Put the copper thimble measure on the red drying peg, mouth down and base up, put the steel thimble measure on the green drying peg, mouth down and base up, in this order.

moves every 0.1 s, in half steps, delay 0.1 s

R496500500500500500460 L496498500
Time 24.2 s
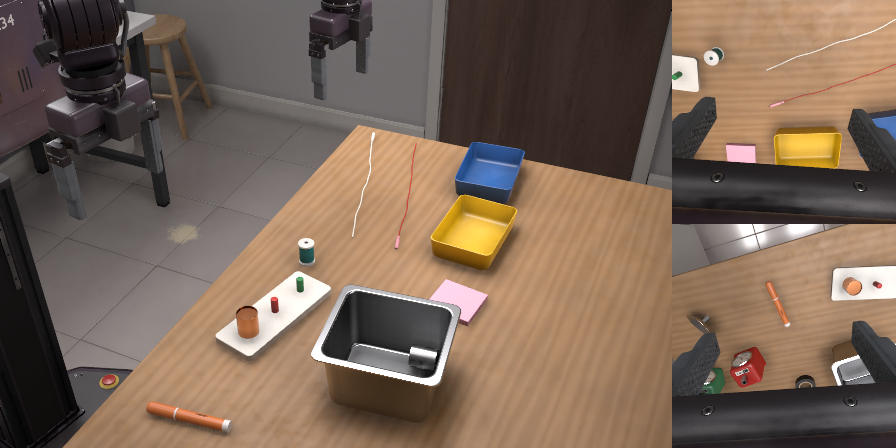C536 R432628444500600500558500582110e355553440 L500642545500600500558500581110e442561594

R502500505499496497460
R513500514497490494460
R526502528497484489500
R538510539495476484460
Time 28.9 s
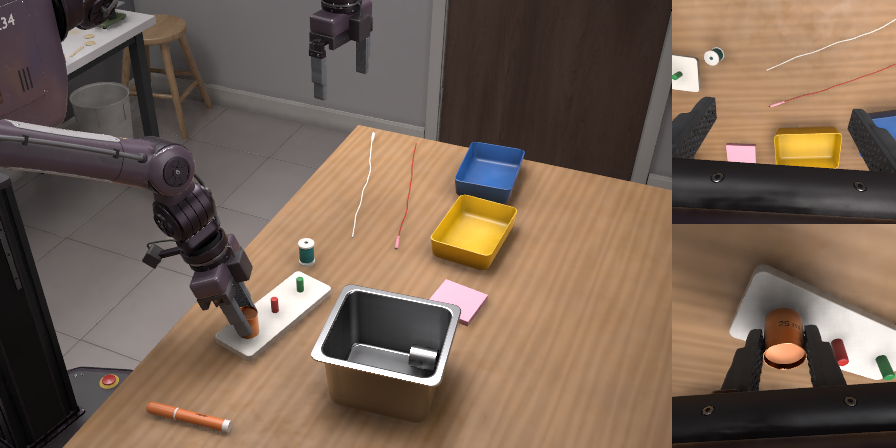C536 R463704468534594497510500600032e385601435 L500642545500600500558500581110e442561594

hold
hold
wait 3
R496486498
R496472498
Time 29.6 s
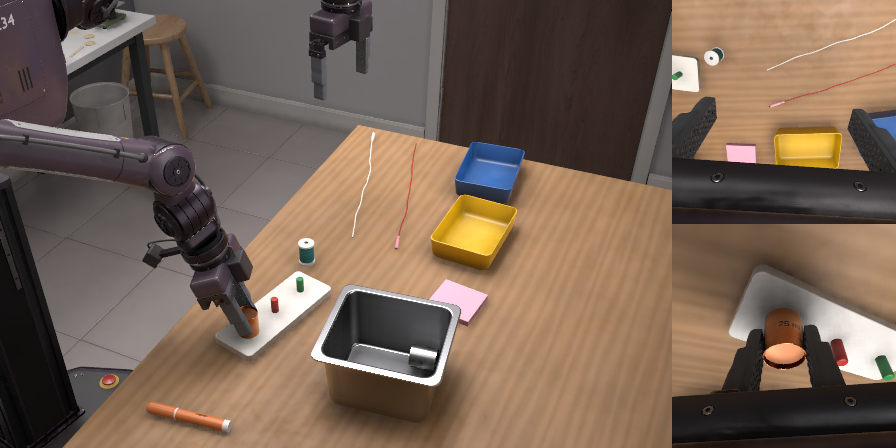C536 R463704468534594497510500600032e385601435 L500642545500600500558500581110e442561594

R497458501
R500452504
R510462515e508482515
R520480527e521492532
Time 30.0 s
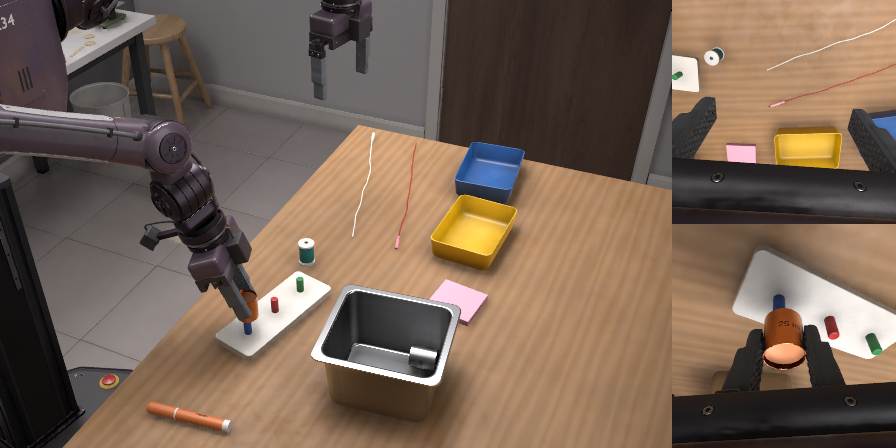C536 R464696468534594497509500600032e383597434 L500642545500600500558500581110e442561594

R531494540e531506544
R534502546e533516548
R527504538e526518539
R516500525e517512527
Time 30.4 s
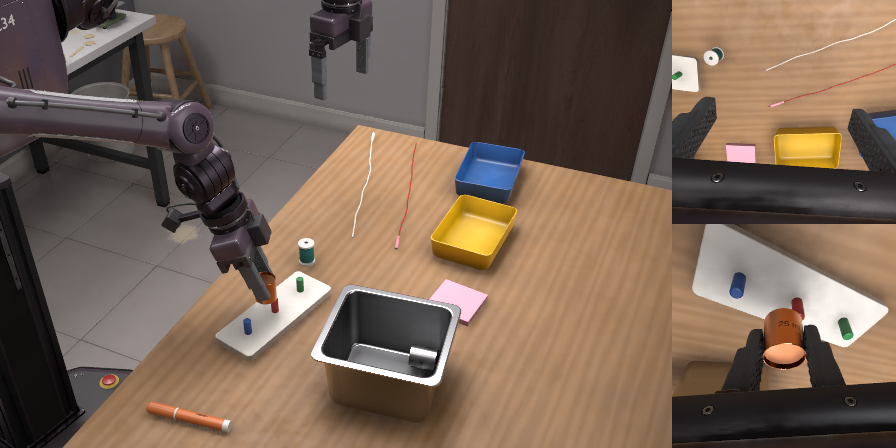C536 R471694477533594497509500600032e389597442 L500642545500600500558500581110e442561594

R505500512e509506516
hold
hold
hold
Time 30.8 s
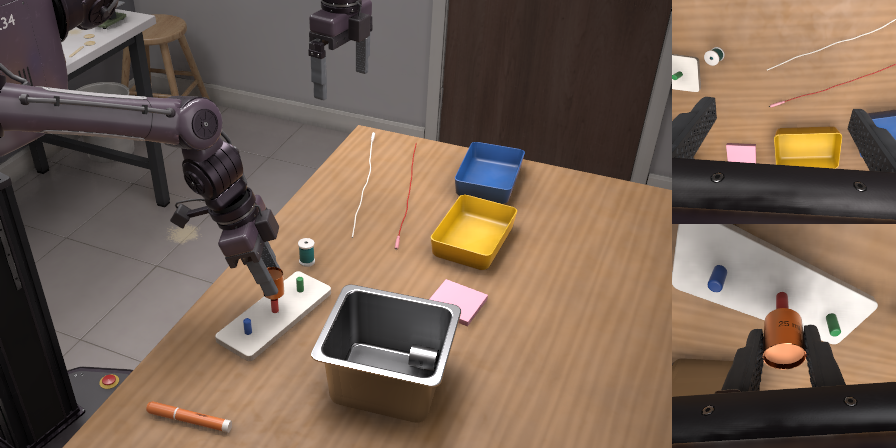C536 R473695480534594497510500600032e391598446 L500642545500600500558500581110e442561594

R496510498
R496524498
R496532500
R494534499
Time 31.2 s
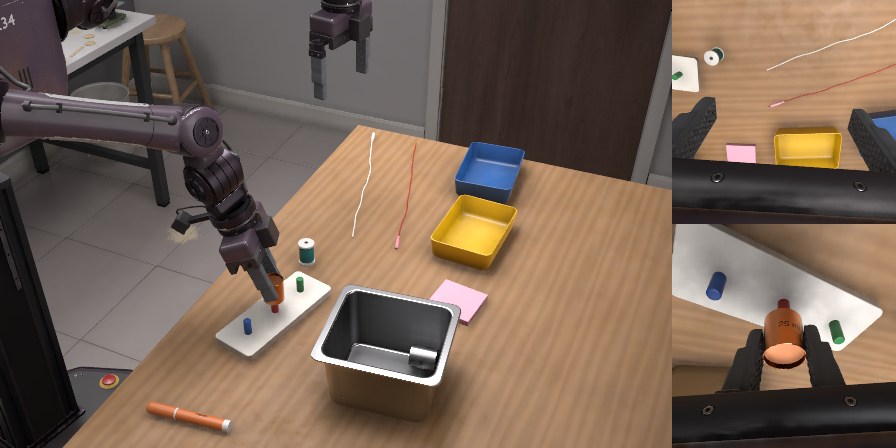C536 R473698479534594497510500600032e391600446 L500642545500600500558500581110e442561594

R496526500
R496516500501500498516
R496510500
hold
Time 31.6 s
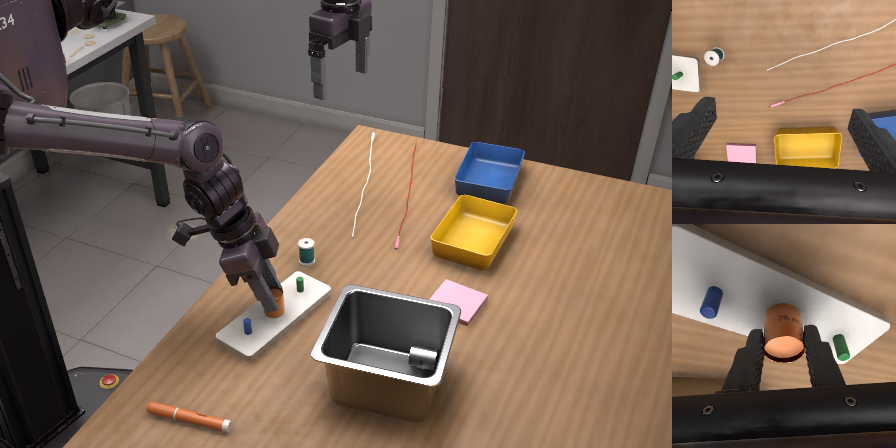C536 R473703479534594497510500600032e392604446 L500642545500600500558500581110e442561594

hold
hold
hold
hold
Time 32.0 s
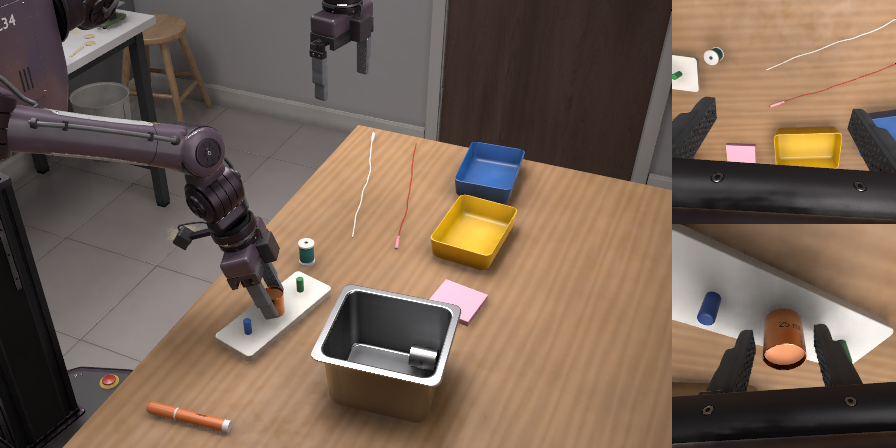C536 R473704479534594497509500600048e392605446 L500643545500600500558500581110e442561594

hold
hold
hold
hold
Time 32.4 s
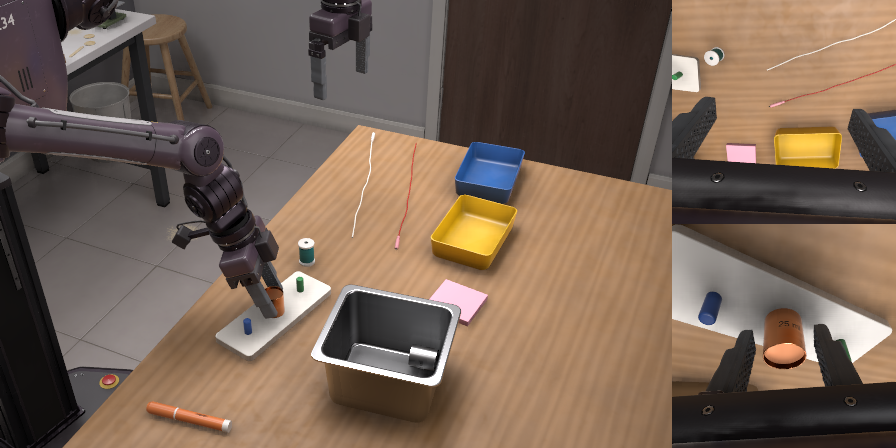C536 R472704479534594497510500600048e392604446 L500642545500600500558500581110e442561594

R493482501
R488464500
R481440497e490460490
R470426493
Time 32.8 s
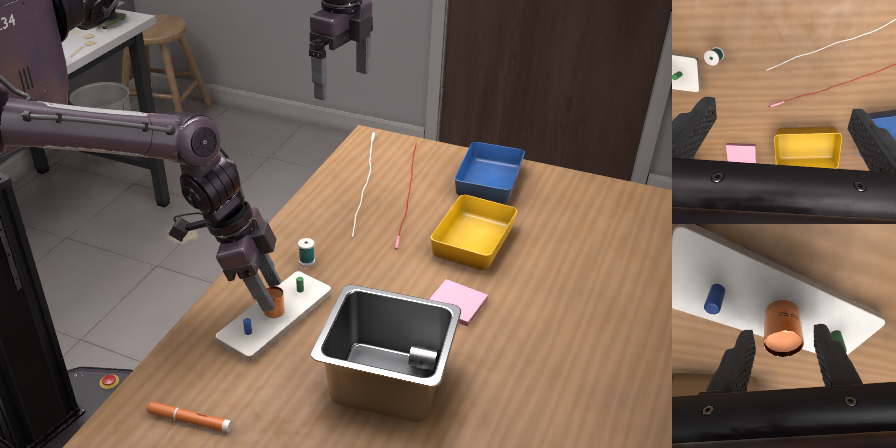C536 R471699479534594497510500600048e391602445 L500643545500600500558500581110e442561594

R456428476
R443440455
R433448439e443460442
R426454430e432462440
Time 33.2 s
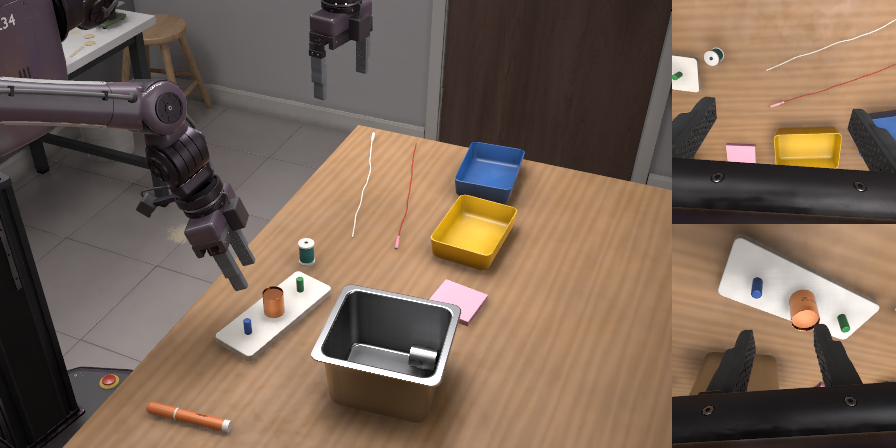C536 R461684473535594497509500600048e383592436 L500642545500600500558500581110e442561594

R425458429e425470441
R424458431e420476445
R424456431e416480450
R426456430e412482457
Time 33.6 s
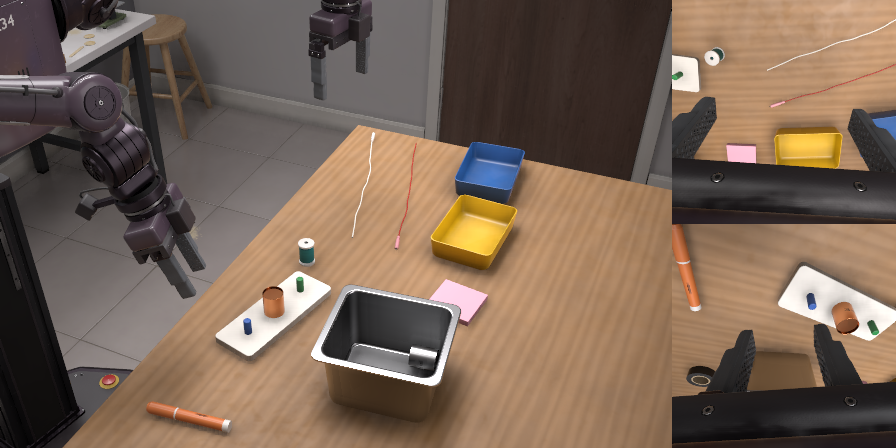C536 R445675457535594497509500600048e366584422 L500642545500600500558500581110e442561594

R432460436
R439466444
R455476457499500502500
R470484472
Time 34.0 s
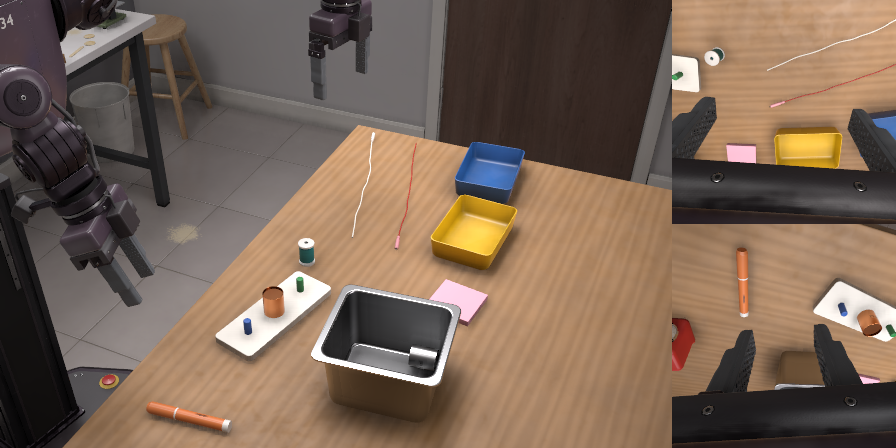C536 R432666444535594497509500600048e346581413 L500642545500600500558500581110e442561594

R484492487
hold
hold
hold
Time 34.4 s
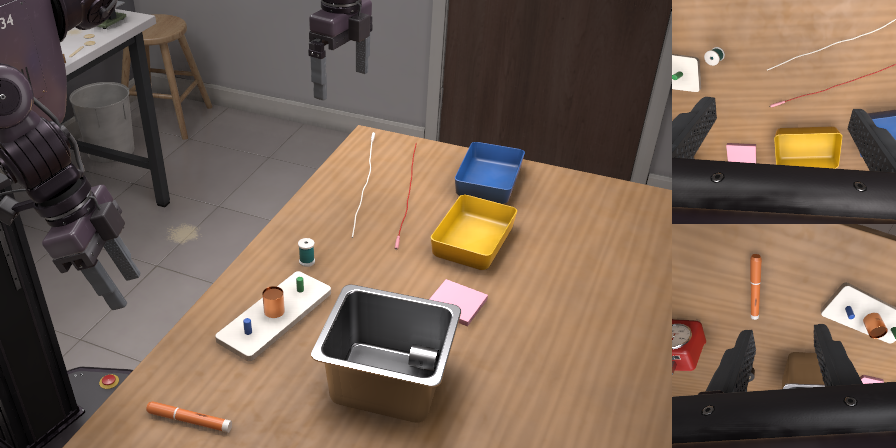C536 R429665442534594497509500600048e341581412 L500642545500600500558500581110e442561594

hold
hold
L499496506
L502496513499500497500
L507494520498500495500
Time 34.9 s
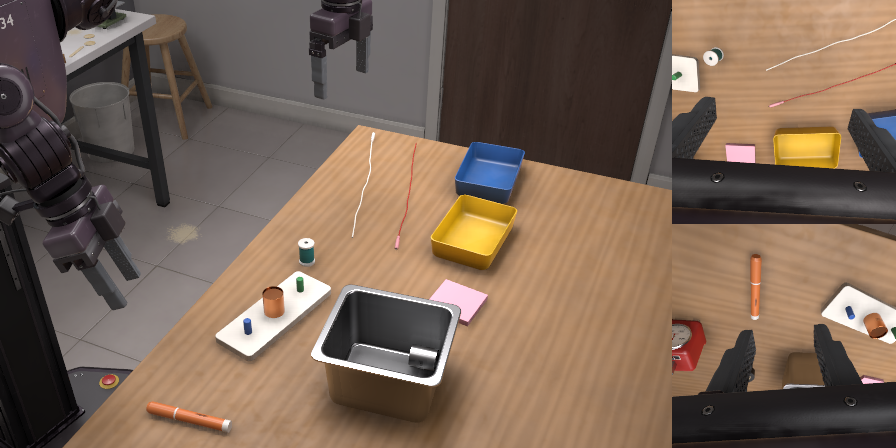C536 R429665442534594497509500600048e341581412 L500642546500600500558500581110e442561594

L511490531497500494500
L513490539497500494500
L515490544498500492500
L515492552498500492500
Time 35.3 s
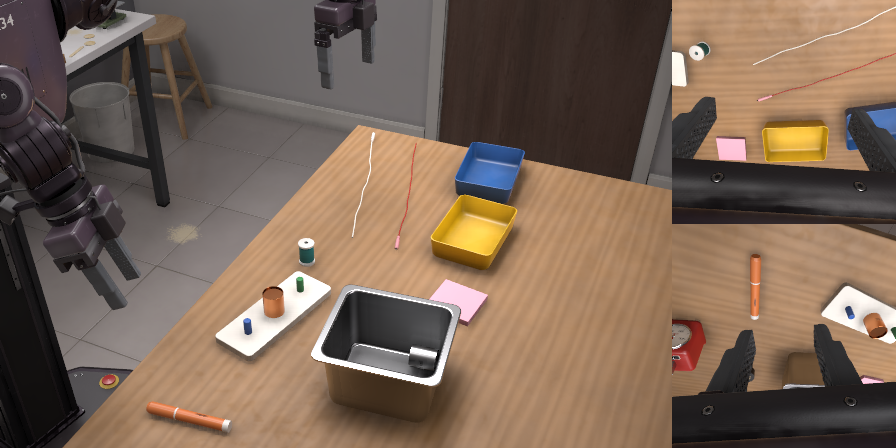C536 R429665442534594497509500600048e341581412 L504641553505600498558499581110e440562600

L515494556496500491500e484506534
L515498560497500489500e481510540
L511502563495502488500e481516544
L511506563494504490500e481524547
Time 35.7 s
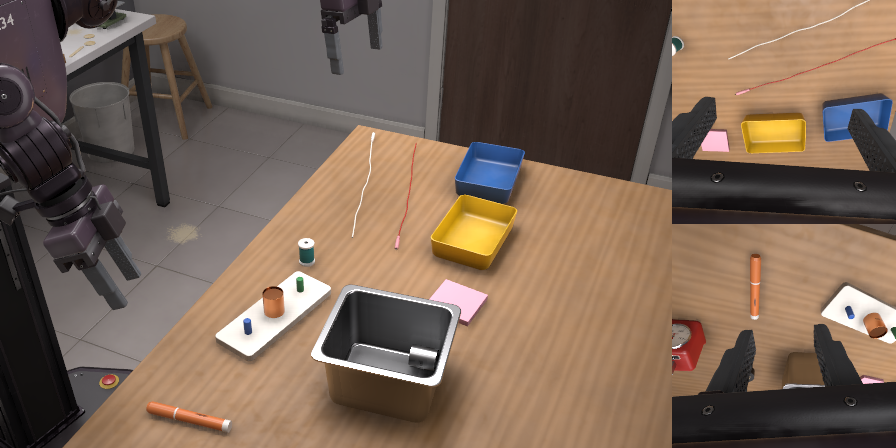C536 R429665442534594497509500600048e341581412 L508640566512599495558497581110e436564609

L509514559494504490500e484530546
L506522556494506490500e484536546
L502530547494508490500e484542546
L501536537494510490500e488550543
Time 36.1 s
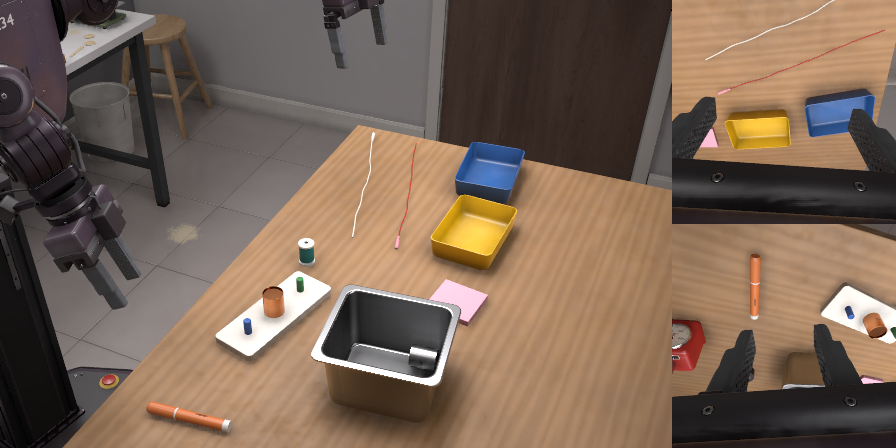C536 R429665442534594497509500600048e341581412 L510643577518598489561497579110e431571621

L498544524493512492500e493554537
L497550510495516493500e498560533
L497552494496520491500e503566529
L497554476494524490500e509570521
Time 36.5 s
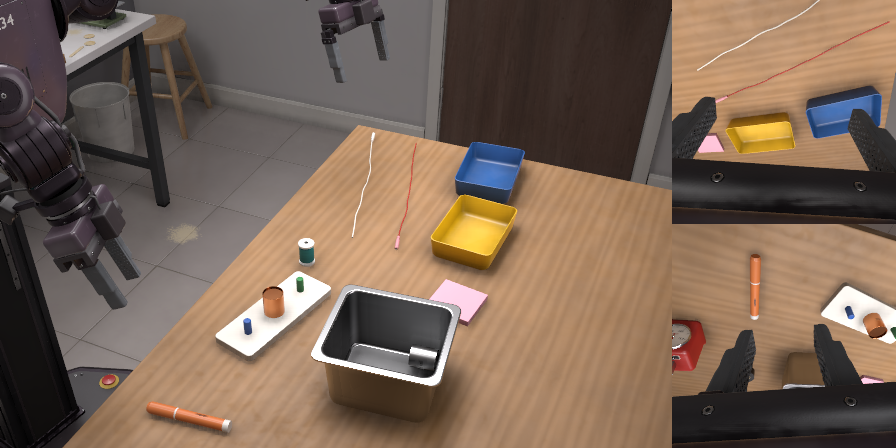C536 R429665442534594497509500600048e341581412 L511655583523595482570497572110e428583630

L496552457494526490500e517572511
L496550441494530490500e519572506
L495544425496532486500e529570493
L496534411499534486500e534566487
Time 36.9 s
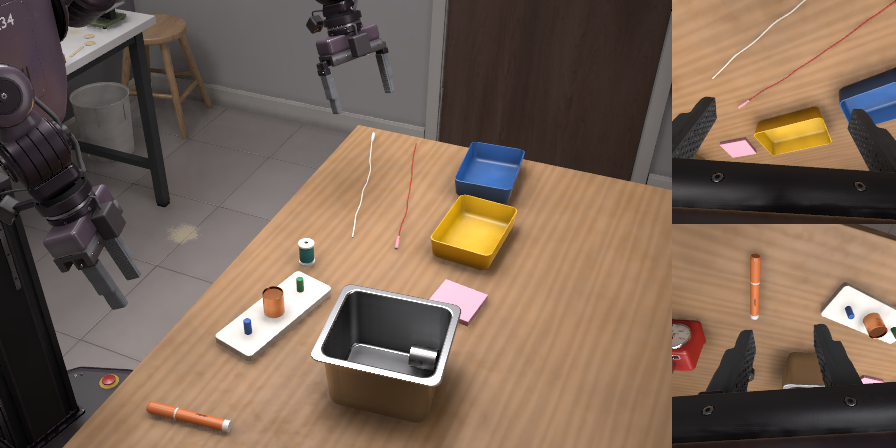C536 R429665442534594497509500600048e341581412 L511667572526592472583494555110e430598633

L495526401500538484500e537560477
L493518396501540482500e538554473
Re504498502 L491510395502538480500e541544466
L487502398503534481500e544532460
